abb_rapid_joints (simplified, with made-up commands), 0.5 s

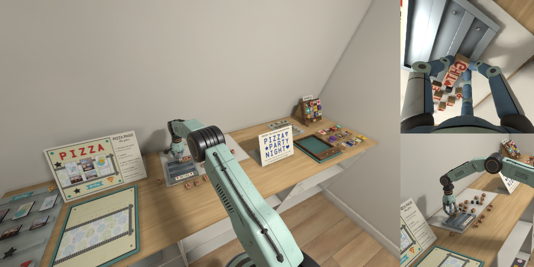R joints -6 60 53 1 61 7, 665 83 58, 1 3 -100, 100 -3 1, 20, tips 0 -35 146, 8 5 147, -8 5 146. Torso joints 311. Base. Camera 49 177 736, 73 -30 -62, -38 -93 0
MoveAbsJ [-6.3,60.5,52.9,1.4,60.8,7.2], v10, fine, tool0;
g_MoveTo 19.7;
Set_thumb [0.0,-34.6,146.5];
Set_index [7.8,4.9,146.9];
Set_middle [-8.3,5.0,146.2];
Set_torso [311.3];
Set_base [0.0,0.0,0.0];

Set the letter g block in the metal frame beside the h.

MoveAbsJ [-6.1,61.4,53.0,1.5,59.9,6.9], v30, fine, tool0;
g_MoveTo 4.9;
Set_thumb [0.0,-25.9,143.9];
Set_index [6.5,-0.2,144.9];
Set_middle [-6.4,-0.3,144.0];
